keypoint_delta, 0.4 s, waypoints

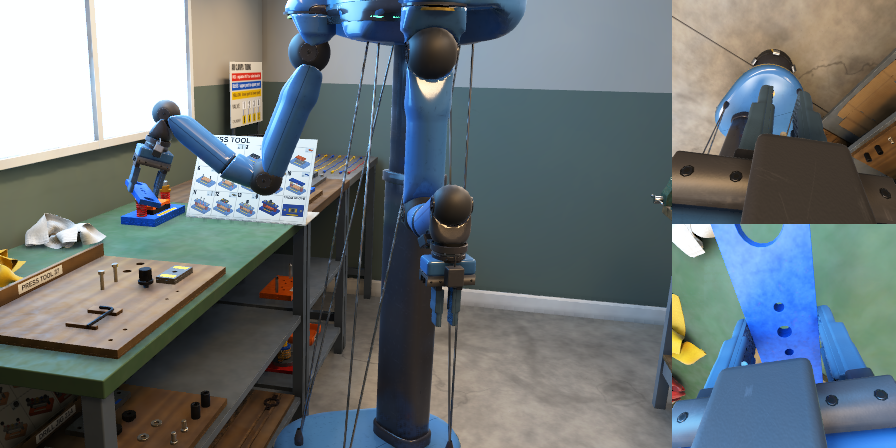R -530 361 1772, -31 95 -7, 84 31 46, 58. L 219 477 1164, 0 100 -1, -98 0 -18, 21. Base. Camera 1376, 0 24 97, 100 -2 0

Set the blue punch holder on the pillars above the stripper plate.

R488481633498503554496497503 L501500500 B500500500
